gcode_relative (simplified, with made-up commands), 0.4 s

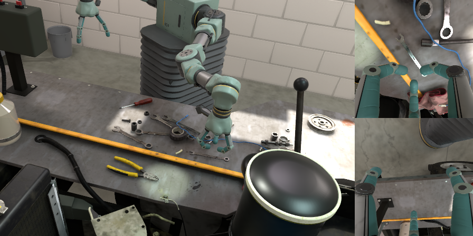R 507 -106 207, 0 0 -100, 0 100 0, 142, tips 0 -82 147, 71 41 147, -71 41 147. L 454 658 54, 0 0 -100, -82 -58 0, 29, tips 0 22 133, 19 -11 133, -20 -11 133. Camera 1146 1161 796, -56 -57 -60, -75 65 9

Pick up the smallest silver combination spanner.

T2 G91 G1 X0.0 Y-5.2 Z-30.2 A-0.1 B0.1 C2.9 S28.5
